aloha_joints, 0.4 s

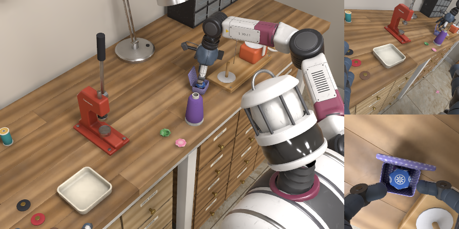R joints 134 44 50 63 120 72 -117, 721 -414 938, 16 10 -98, 58 -81 1, 35, tips 0 -27 129, 23 101 131, 0 25 131, -23 97 134. L joints 136 112 85 118 -37 -57 57, 478 398 1124, 64 -73 -24, -69 -68 25, 126, tips 0 76 145, 23 -74 147, 0 -74 147, -23 -74 147. Torso joints 122. Camera -10 579 1932, 47 -54 -70, -75 -66 1
[2.381, 1.955, 1.481, 2.054, -0.652, -0.988, 1.003, 1.00, 0.000, 0.076, 0.145, 0.023, -0.074, 0.147, 0.000, -0.074, 0.147, -0.023, -0.074, 0.147, 2.338, 0.772, 0.876, 1.097, 2.099, 1.251, -2.039, 0.27, 0.000, -0.027, 0.129, 0.023, 0.101, 0.131, 0.000, 0.025, 0.131, -0.023, 0.097, 0.134, 0.122]

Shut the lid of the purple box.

[2.381, 1.955, 1.481, 2.054, -0.653, -0.988, 1.003, 1.00, 0.000, 0.076, 0.145, 0.023, -0.074, 0.147, 0.000, -0.074, 0.147, -0.023, -0.074, 0.147, 2.421, 0.894, 0.889, 1.262, 2.062, 1.057, -1.832, 0.28, 0.000, -0.027, 0.129, 0.023, 0.102, 0.129, 0.000, 0.025, 0.131, -0.023, 0.103, 0.129, 0.122]
